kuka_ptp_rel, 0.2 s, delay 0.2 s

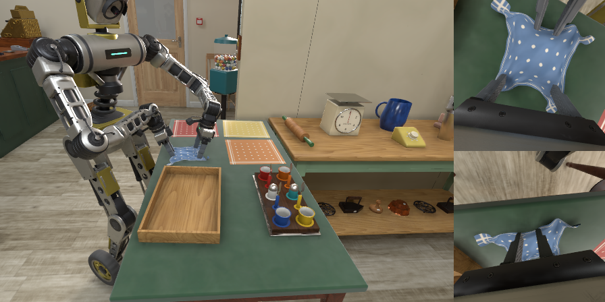R joints 37 12 -90 112 19 -85 56, 267 73 16, 29 24 -93, -64 77 0, 27. L joints 38 39 -60 98 69 -88 -89, 360 146 15, -22 -21 -95, -67 74 0, 92. Torso joints 428. Base. Camera 909 -700 543, -38 80 -46, 89 45 4

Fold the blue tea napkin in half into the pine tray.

R: PTP_REL {A1 -0.20, A2 -0.12, A3 -0.15, A4 -0.62, A5 -0.21, A6 0.48, A7 -0.06}
L: PTP_REL {A1 -0.17, A2 -0.23, A3 0.02, A4 -0.94, A5 0.29, A6 0.36, A7 -0.77}
L: GRIP(94.5)
